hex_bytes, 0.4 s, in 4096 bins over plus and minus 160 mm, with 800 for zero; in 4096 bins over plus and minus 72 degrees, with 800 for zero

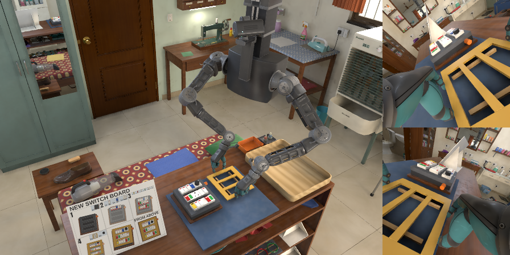R 181 1350 1437, 13 97 -21, -86 0 -51, 34, tips 13 13 124, 14 80 126, 6 44 75, -10 41 66. L 296 1350 1242, 1 100 0, 86 -1 51, 33, tips 12 -13 124, 14 -80 125, 6 -43 74, -10 -40 66. Base. Camera 1380, 0 58 82, 100 0 0

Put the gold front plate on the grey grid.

828800765800800800A7780E80D80A80B80C7FE8008008008008008008007FE75C800800800A6881680780A80C8037FE800800800800800800800800800
